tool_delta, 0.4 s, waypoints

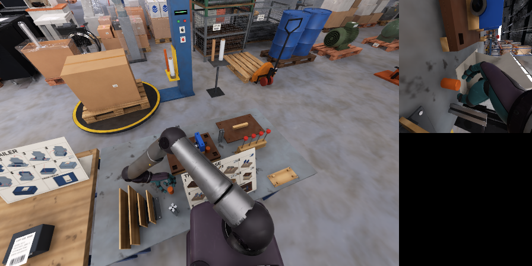R -176 825 266, 43 77 -48, 74 0 67, 40, tips 15 19 125, 24 74 125, 7 75 125, -10 40 66, -21 39 60. Base. Camera 1700, 0 77 63, 100 0 0

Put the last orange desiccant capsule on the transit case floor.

R516501519500501500502t500499500i500501500m500501500l499500500
